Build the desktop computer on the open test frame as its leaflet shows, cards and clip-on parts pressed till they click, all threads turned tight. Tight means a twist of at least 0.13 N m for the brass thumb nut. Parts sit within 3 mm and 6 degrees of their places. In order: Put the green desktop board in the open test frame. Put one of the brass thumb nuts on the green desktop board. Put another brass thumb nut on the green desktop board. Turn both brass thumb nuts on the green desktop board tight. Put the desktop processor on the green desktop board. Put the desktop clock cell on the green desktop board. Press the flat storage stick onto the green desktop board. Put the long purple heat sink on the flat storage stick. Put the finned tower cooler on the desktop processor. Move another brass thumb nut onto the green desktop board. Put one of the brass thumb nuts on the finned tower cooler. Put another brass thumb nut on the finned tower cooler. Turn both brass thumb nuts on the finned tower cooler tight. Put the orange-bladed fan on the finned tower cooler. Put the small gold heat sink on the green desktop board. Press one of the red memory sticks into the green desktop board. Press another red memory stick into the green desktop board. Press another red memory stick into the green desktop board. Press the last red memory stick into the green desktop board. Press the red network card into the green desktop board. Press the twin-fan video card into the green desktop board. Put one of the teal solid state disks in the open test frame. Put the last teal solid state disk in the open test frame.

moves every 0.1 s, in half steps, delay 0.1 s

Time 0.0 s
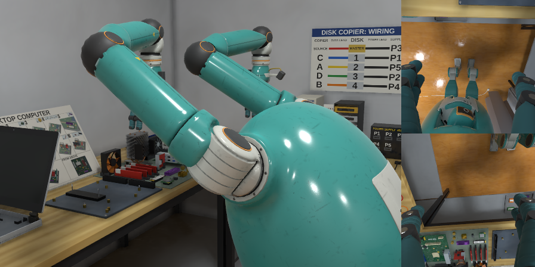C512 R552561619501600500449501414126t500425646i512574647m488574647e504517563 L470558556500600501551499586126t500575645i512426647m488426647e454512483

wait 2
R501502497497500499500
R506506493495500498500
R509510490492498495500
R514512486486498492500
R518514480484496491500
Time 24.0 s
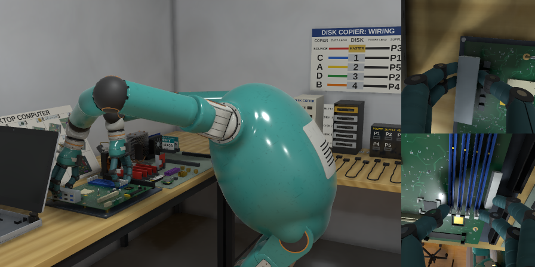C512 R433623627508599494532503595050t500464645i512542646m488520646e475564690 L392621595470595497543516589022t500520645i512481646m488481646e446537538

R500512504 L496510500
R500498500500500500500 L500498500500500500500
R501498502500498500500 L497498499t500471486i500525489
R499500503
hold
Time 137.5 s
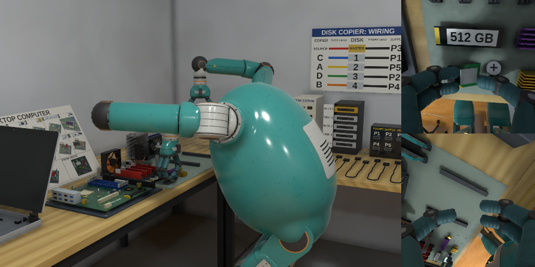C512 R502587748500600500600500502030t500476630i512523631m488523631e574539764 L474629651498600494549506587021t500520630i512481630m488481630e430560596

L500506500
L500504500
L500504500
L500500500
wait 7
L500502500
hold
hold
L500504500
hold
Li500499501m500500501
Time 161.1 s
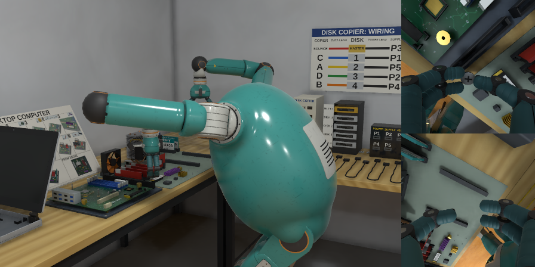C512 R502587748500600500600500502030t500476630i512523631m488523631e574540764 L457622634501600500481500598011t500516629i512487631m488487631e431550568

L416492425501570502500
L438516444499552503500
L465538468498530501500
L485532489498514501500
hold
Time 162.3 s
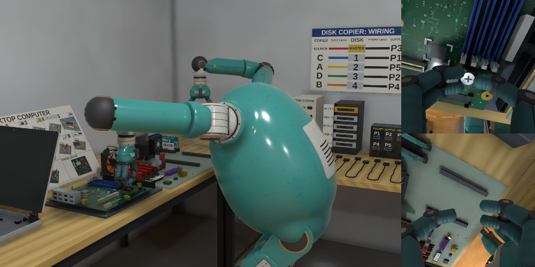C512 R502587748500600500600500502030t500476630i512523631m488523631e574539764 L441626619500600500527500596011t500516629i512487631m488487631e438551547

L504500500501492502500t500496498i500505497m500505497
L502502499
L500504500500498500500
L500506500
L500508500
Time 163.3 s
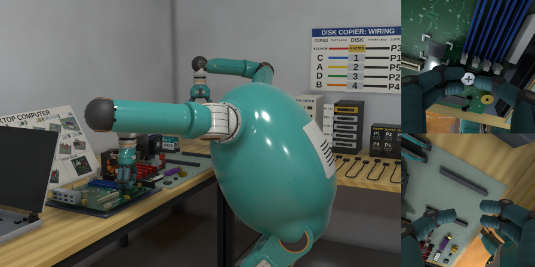C512 R502587748500600500600500502030t500476630i512523631m488523631e574539764 L441628619500600501523499597011t500516629i512488630m488488630e438552546

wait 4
Lt500496498i500503498m500503498
Lt500499499i500501499m500501499
Lt500501500i500499500m500499500
Lt500502500i500498500m500498500
Lm500498500
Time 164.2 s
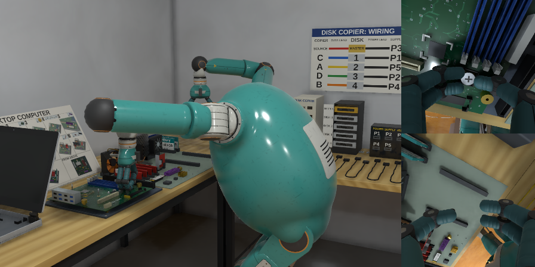C512 R502587748500600500600500502030t500476630i512523631m488523631e574539765 L441628619500600501523499597012t500516629i512487630m488487630e438552546

hold
hold
L500496500
L500490500i500498500m500499500
L499490498
L497496493t500499500
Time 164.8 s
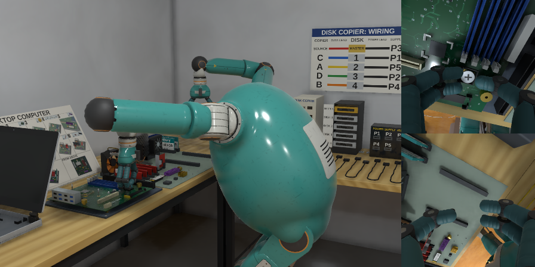C512 R502587748500600500600500502030t500476630i512523631m488523631e574539764 L441626619500600501523499597016t500518629i512485630m488485630e438552546

L498500488
L498502488
L498500488
L496500489
L497504493
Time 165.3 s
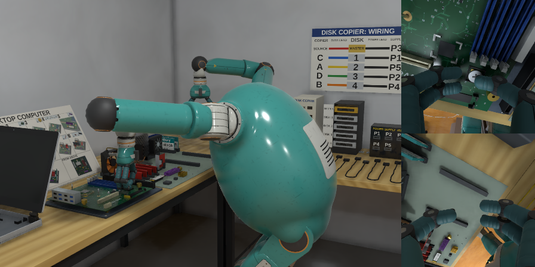C512 R502587748500600500600500502030t500476630i512523631m488523631e574539764 L441626617500600501523499597015t500517629i512484630m488485630e439551543

L499508498
L500510500
L500512500
L500514500t500501501
L499516498
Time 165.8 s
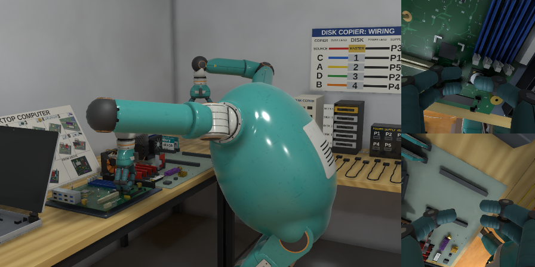C512 R502587748500600500600500502030t500476630i512523631m488523631e574539764 L440628616500600501523499597014t500516627i512484630m488485630e440552543

L499520498t500502503
L499522496t500503505
L499526496
L499530496t500504506i500500502
L499534496t500504507m500499501
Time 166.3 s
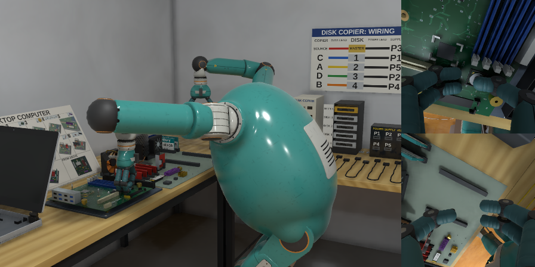C512 R503587748500600500600500502030t500476630i512523631m488523631e574539764 L441629617499600502523498597014t500515626i512483629m488485630e439553543

L497502499499500498500t500505508i500501503
L499502496i500501504
Lt500506507
Lt500506506i500501500
hold
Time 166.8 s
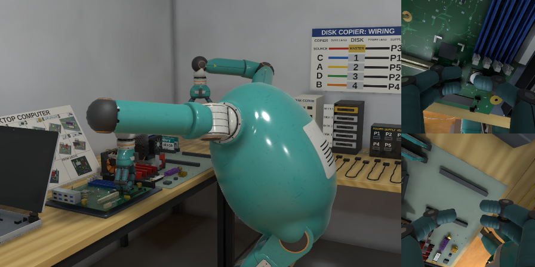C512 R502587748500600500600500502030t500476630i512523631m488523631e574539765 L440628616499600503523498597015t500516629i512484632m488484631e440552542

L500510500i500500499
L499502498497500499500t500507505
L501482497
L502468499497500499500
L501474502t500500499
L500490500t500496496
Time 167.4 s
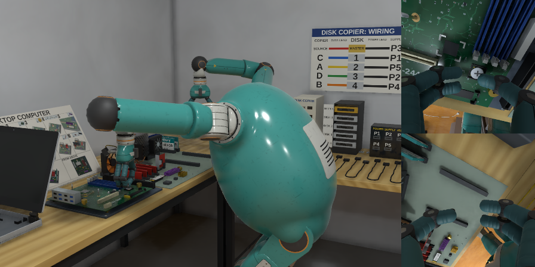C512 R502587748500600500600500502030t500476630i512523631m488523631e574539765 L441623616500600501523499597021t500522634i512484631m488484631e440551542

hold
hold
R485512467500506500500 L500490500
R469524435500510500500 L500476494500502500500t500499499
R458532411500514500500 L492464469500504500500
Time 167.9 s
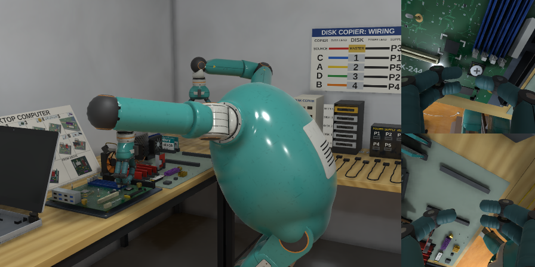C512 R499590742500600500600500499030t500476630i512523631m488523631e569540766 L441620616500600501523499597017t500518630i512484631m488484631e441549541

R454536400500516500500 L486456439500506500500
R454538395500516500500 L482452413500506500500
R452536396500516500500e383512497 L481454398500508500500
R452536396500518500500 L481456392497510499500
R452536396501518502500 L478458391497510499500
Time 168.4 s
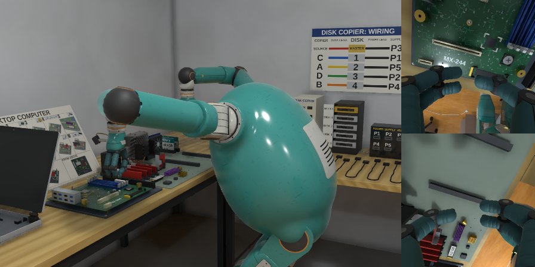C512 R488598717501600501599499485030t500476630i512523631m488523631e545544767 L436609596499600502529499596016t500517629i512484631m488484631e455544525

R452538396499516503500 L478458391499510498500
R452536396498516501500 L479456393499510498500
R452534396498518501500e386518441 L478456391499510498500e576496463
R452536396498518501500e393516431 L478458391500510500500
R452538396501516502500 L478458391500510500500
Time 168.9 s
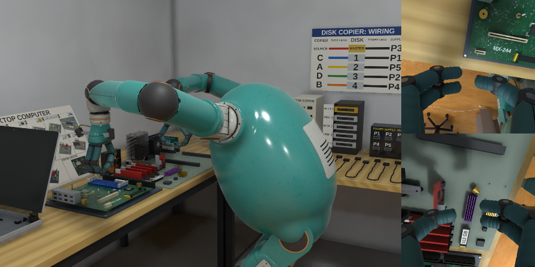C512 R473609686501600501595500468030t500476630i512523631m488523631e507550752 L430596564500600502538498592016t500517629i512484631m488484631e482540509

R453540398501516502500 L479458393497510499500
R453540398498516501500 L479456393497510499500
R454542402498516501500 L478458395500510500500
R461538414499514503500 L481464409500510500500
R468532433499512503500 L486472428498508501500e509502496
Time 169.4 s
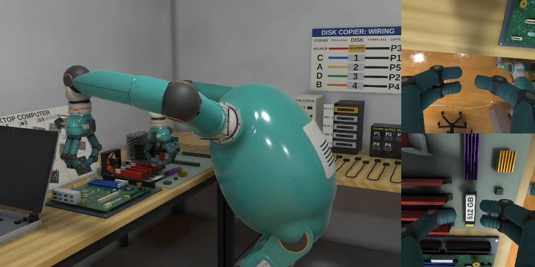C512 R462619662501600502590500456030t500476630i512523631m488523631e488556733 L424586538500600502546498589016t500517629i512484631m488484631e491539507

R482518464 L492484460e501506497
R493506488500502500500
R500500500
hold
hold
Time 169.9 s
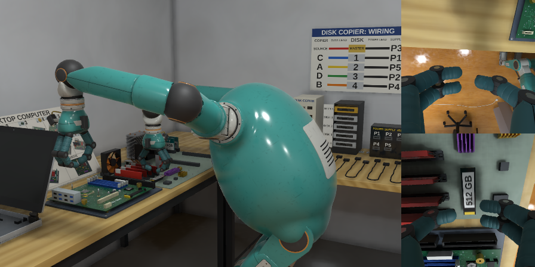C512 R459622655500600502588501452030t500476630i512523631m488523631e483559724 L423583530500600501548499588016t500517629i512484631m488484631e492540506

Lt500507507i500493506m500494506
Lt500522515i500475515m500476515
Lt500544517i500461516m500461516
Lt500545509i500456509m500456509
Lt500534501i500470502m500470502
Lt500518497i500481498m500480498
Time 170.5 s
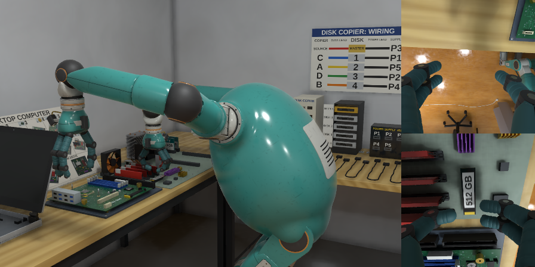C512 R459622655500600501588501452030t500476630i512523631m488523631e483559724 L423583530500600501548499588107t500563648i512440649m488440649e492540506

Lt500507498i500490498
hold
R501502504 Lt500496499i500503499m500503499
R512508521498500501500 Lt500489500i500511500m500512500
R522518536496500501500 Lt500497501i500502501m500502501
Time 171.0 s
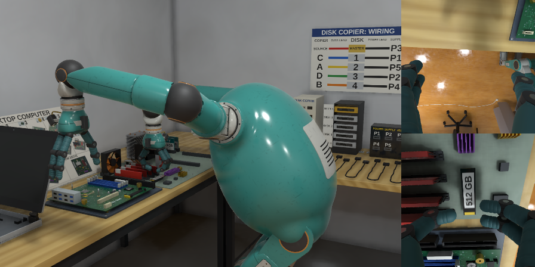C512 R459622655500600501588501452030t500476630i512523631m488523631e483559725 L423583530500600501548499588126t500573646i512428647m488427647e492540506

R518534530496500501500 Lt500499500i500501500m500501500
R507542512 Lt500498499i500503499m500503499
R503530501 Lt500497499i500503499m500503499
Lt500497499i500503499m500503499
L502500499t500499500i500501500m500501500
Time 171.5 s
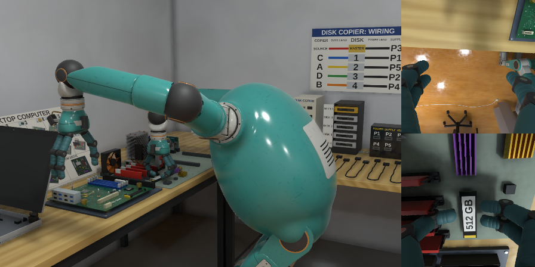C512 R463630660499600499588500452030t500476630i512523631m488523631e487564731 L423583530500600501548499588113t500566646i512436647m488436647e492540506

R500500500 Lt500495501i500504501m500504501
Rt500503500i500496500m500496500 Lt500501500i500501500m500501500
Ri500495500m500495500 Lt500497501i500504501m500503501
Rt500503500i500495500m500495500 Lt500500499i500500499m500500499
Rt500503500i500495500m500495500 Lt500497500i500502500m500501500
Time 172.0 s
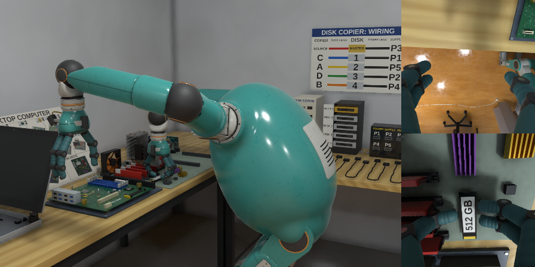C512 R463630660499600499588500452026t500478630i512520631m488521631e487564731 L423583530500600501548499588108t500564646i512439647m488438647e493540506

Rt500503500i500495500m500495500 Lt500501499i500498499m500499499
Rt500503500i500495500m500495500 Lt500501500
Rt500504500i500495500m500495500
Rt500500499i500499500m500499500
Rt500502498i500498499m500499499
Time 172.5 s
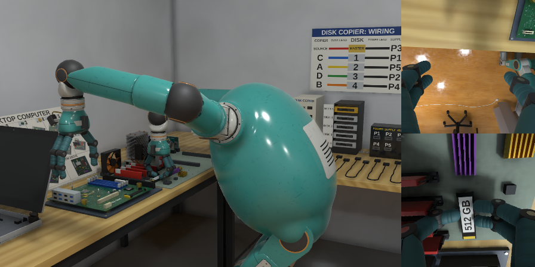C512 R463630660499600499588500452017t500481630i512514631m488515631e487564731 L423583530500600501548499588108t500563645i512438646m488438646e493540506

Rt500503497i500498498m500498498
R500498500
R500488500t500505498i500496498m500496498
R506474498i500495498
R529468485t500506498m500495498e499474496
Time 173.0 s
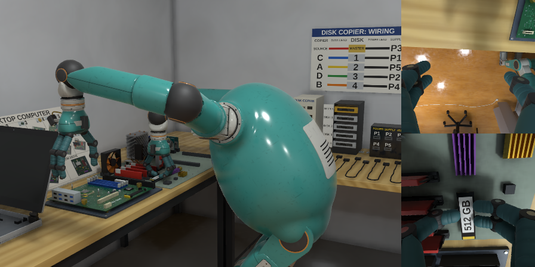C512 R463629660499600499588500452016t500481629i512514631m488514630e487563731 L423583530500600501548499588108t500563646i512438646m488438646e493540506

R554466469i500495498e492472486
R573472449
R575480431
R547484410
R515490394
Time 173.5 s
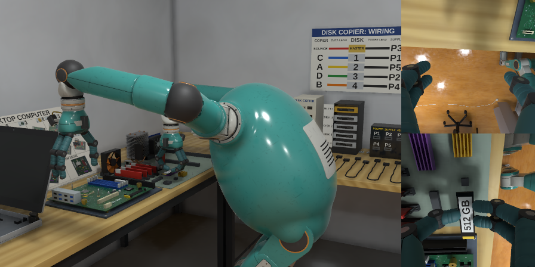C512 R478621647499600499588501452015t500482630i512513631m488514630e481557719 L423583530500600501548499588108t500563646i512438646m488438646e492540506

R484492389
R460494393
R438496408500500500500
R418498424
R403502440
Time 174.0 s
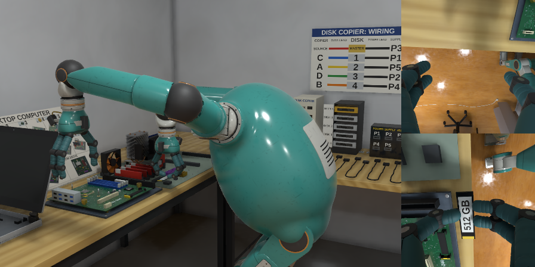C512 R471619622500600500588500452015t500482630i512513631m488514630e475557696 L423583530500600501548499588108t500563646i512438646m488438646e492540506

R396508458t500504498i500496499m500496499
R417524473t500502499i500497499
R452532486t500502502i500497502m500497502
R480520497t500503502i500497502
Rt500503502i500497501m500497501
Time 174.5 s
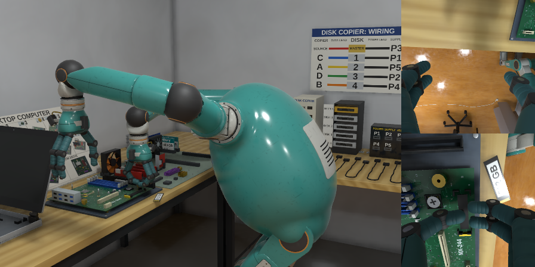C512 R450624611500600500588500452003t500488628i512507629m488508629e475560681 L423583530500600501548499588108t500563646i512438646m488438646e492540506

R499500503t500504501m500497500
R500500500500500500500t500499500i500504500m500503500
R500494500t500490500i500513500m500512500
R502486499500498500500t500486501i500516500m500516500
R526492495501482508500t500489501
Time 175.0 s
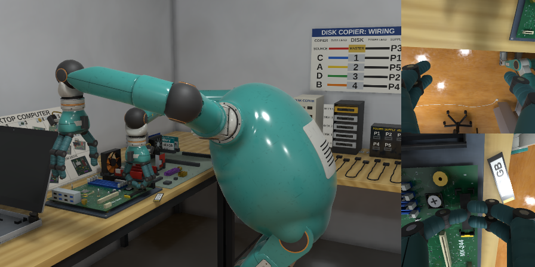C512 R450624611500600500588500452004t500488629i512509630m488510630e475561681 L423583530500600501548499588108t500563646i512438646m488438646e492540506

R558510489505460519500t500494500
R573526485507448525500
R573532483508448522500
R551526489506464515500
R522512496
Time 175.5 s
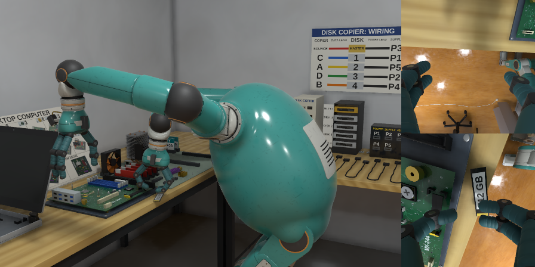C512 R465628608482598502598518489028t500477630i512521630m488522630e476558680 L423583530500600501548499588108t500563646i512438646m488438646e493540506

hold
hold
hold
R500504500
R499508498502502499500
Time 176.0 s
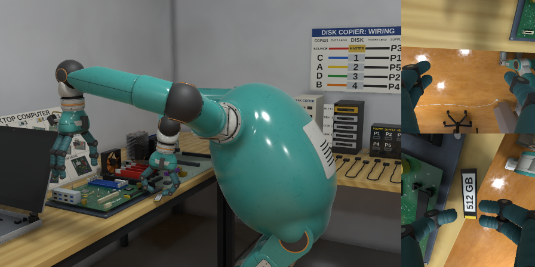C512 R466628608481598501598519491028t500477630i512521630m488522630e476558681 L423583530500600501548499588108t500563646i512438646m488438646e492540506

R499512498
R499512498
R500512500
R500510500
R500510500
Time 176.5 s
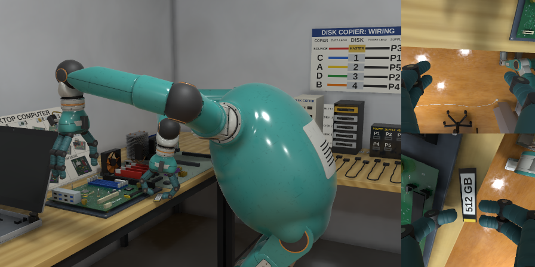C512 R465631608481598502598519490028t500477630i512521630m488522630e476560680 L423583530500600501548499588108t500563646i512438646m488438646e493540506

R500510500
R500510500
R500508500
R500506500
R500504500
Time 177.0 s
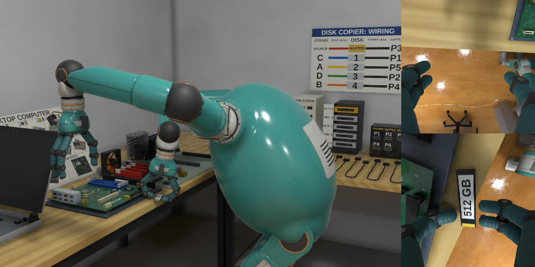C512 R466634608481598502598519490028t500477630i512521630m488522630e476561679 L423583530500600501548499588108t500563646i512438646m488438646e493540506

R500504500
hold
R500500500t500501500
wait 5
Rt500505500i500495500m500495500
hold
Ri500495500m500495500
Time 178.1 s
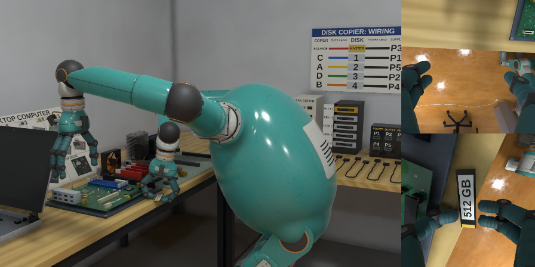C512 R465634608481598502598519490022t500480629i512519630m488520630e476561679 L423583530500600501548499588108t500563646i512438646m488438646e493540506

Rt500502500i500495500m500495500
Rt500497500i500500501m500498500
Rt500499499i500499499
Rt500502499m500499499
Rt500504499i500497499m500497499
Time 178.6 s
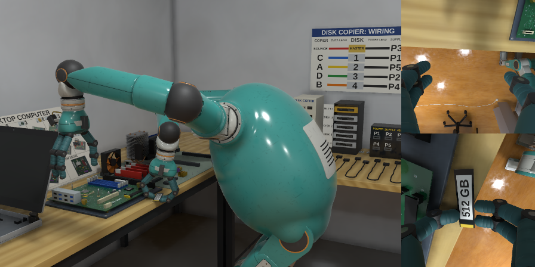C512 R465634608481598502598519490018t500481629i512516630m488516631e476561679 L423583530500600501548499588108t500563646i512438646m488438646e493540506

Ri500497499
hold
hold
Rt500504499i500496499m500497499
Rt500505498m500496498
hold
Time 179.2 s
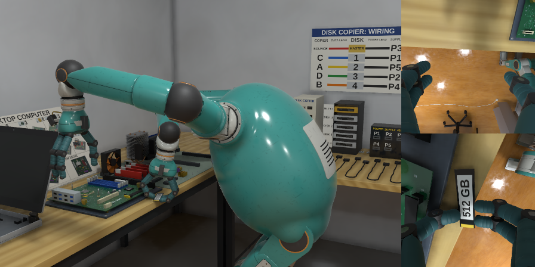C512 R465634608481598502598519490017t500482629i512516630m488515630e476561679 L423583530500600501548499588108t500563646i512438646m488438646e493540506

Rt500506498i500495498
R500496500
R500486500
R491472499499504498500
R471456496499518496500
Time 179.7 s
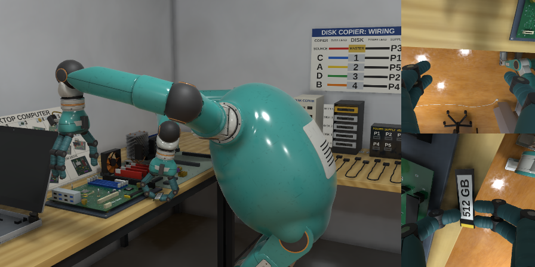C512 R466633608481598502598519490016t500482630i512515630m488515630e476561679 L423583530500600501548499588108t500563646i512438646m488438646e493540506

R446448493498532494500
R419452490500548494500
R410470489500552494500
R435506492500536496500
R467532497499518498500
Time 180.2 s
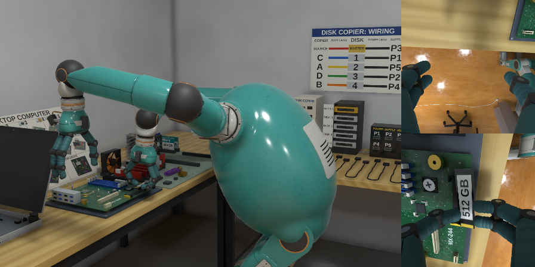C512 R450622606487599507590514459015t500482630i512514630m488514630e477557674 L423583530500600501548499588108t500563646i512438646m488438646e493540506

R489526500t500506495m500497500
hold
hold
hold
hold
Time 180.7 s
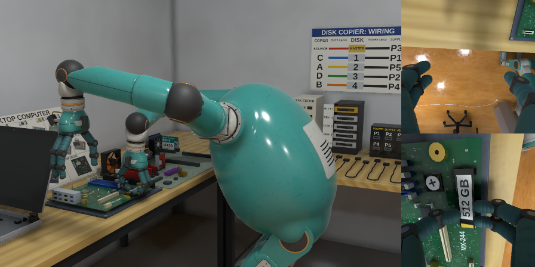C512 R446626606489599507587513452016t500482630i512514630m488514630e477560671 L423583530500600501548499588108t500563646i512438646m488438646e492540506

R499502498503500503500
R501502497506500504500
R501504497
R500504500
R500506500
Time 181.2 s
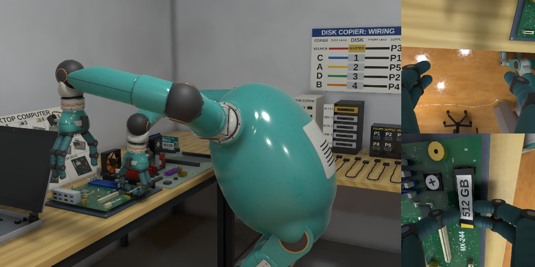C512 R446626605487599510587516453016t500482630i512514630m488514630e477560670 L423583530500600501548499588108t500563646i512438646m488438646e493540506

R500508500
R500508500
R500508500
R500508500
R500500500
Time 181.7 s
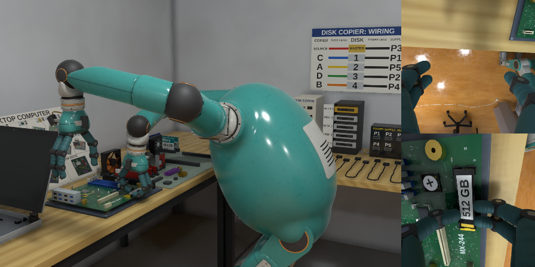C512 R446628605487599510587516453016t500482629i512514630m488514630e477560670 L423583530500600501548499588108t500563646i512438646m488438646e493540506

hold
R500500500
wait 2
Rt500507496i500497499m500497499
Rt500504498i500498500m500499500
Rt500501500i500499500m500499500
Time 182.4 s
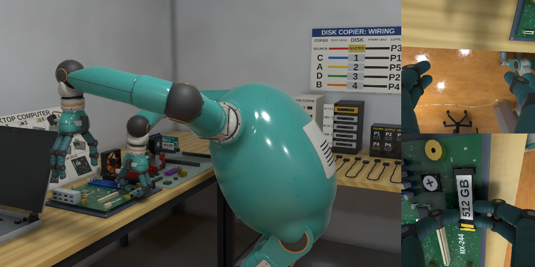C512 R446628605487599510587516453016t500482629i512514630m488515631e477560670 L423583530500600501548499588108t500563646i512438646m488438646e493540506

Rt500499500i500501500m500501500
Rt500497500i500503500m500503500
Rt500497500m500504500
Rt500498500i500503500
hold
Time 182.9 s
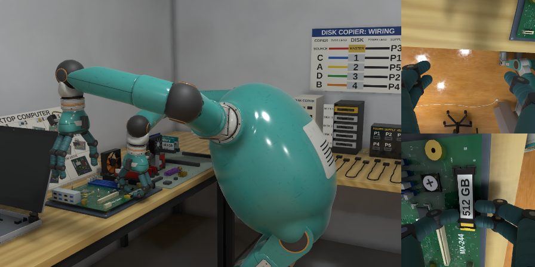C512 R446628605487599510587516453021t500479629i512517631m488516630e477560670 L423583530500600501548499588108t500563646i512438646m488438646e493540506

hold
hold
Rm500502501
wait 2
R500498500
R500494500
R503490501499502496500m500501500
R505492502495502491500t500501500
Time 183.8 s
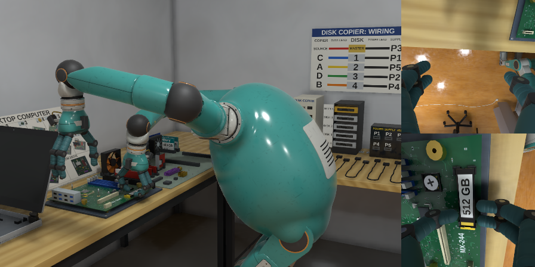C512 R446627605487599510587516453024t500478629i512519631m488520631e477560670 L423583530500600501548499588108t500563646i512438646m488438646e493540506

R506494504492500486500i500501500
R508496505494500489500
R510500505m500499500
R512502504
R510502505
